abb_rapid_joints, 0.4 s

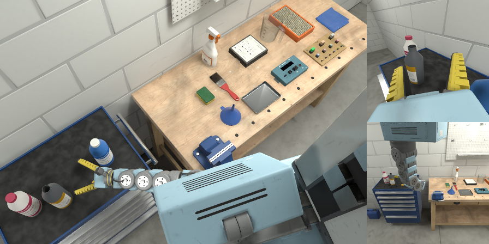R joints 14 0 29 20 -57 1 -81, 619 -423 208, 92 -35 -15, -31 -91 26, 92. Torso joints 544. Base. Camera 299 43 1396, -12 -44 -89, -96 27 -1
MoveAbsJ [14.0,-0.3,28.6,19.6,-57.3,1.1,-80.7], vmax, fine, tool0;
g_MoveTo 91.9;
Set_torso [544.3];
Set_base [0.0,0.0,0.0];

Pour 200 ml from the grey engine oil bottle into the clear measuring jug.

MoveAbsJ [3.4,1.9,31.9,14.0,-54.7,9.4,-71.2], vmax, fine, tool0;
Set_base [-0.1,0.0,0.0];
